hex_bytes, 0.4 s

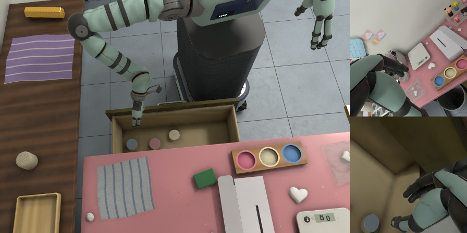R -204 1119 441, -13 99 -8, -20 -10 -97, 36, tips 12 15 105, 18 64 105, 4 64 105. L 286 538 435, 0 100 0, -25 0 97, 81, tips 13 10 103, 18 -89 104, 3 -90 105. Base. Camera 1364, -4 93 38, 100 4 0

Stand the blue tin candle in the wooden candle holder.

688A2DA5CA526BDA718E4800800800800800800800800800800800800800800800000800800800800800800800800800800800800
